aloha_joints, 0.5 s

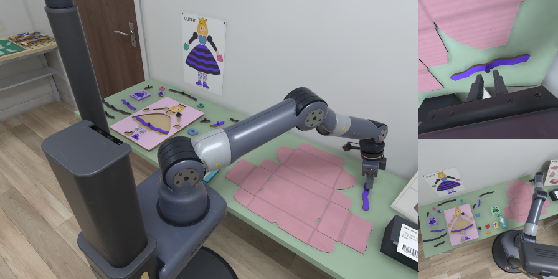R joints 35 77 32 -16 60 56, 604 -450 49, 3 -31 -95, 100 10 0, 24. Torso joints 493. Base. Camera -304 -357 763, 64 46 -61, 60 -80 2
[0.616, 1.346, 0.554, -0.278, 1.043, 0.974, 0.22, 0.493, 0.000, 0.000, 0.000]

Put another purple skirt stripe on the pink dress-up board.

[0.619, 1.392, 0.536, -0.279, 1.018, 0.979, 0.22, 0.493, 0.000, 0.000, 0.000]
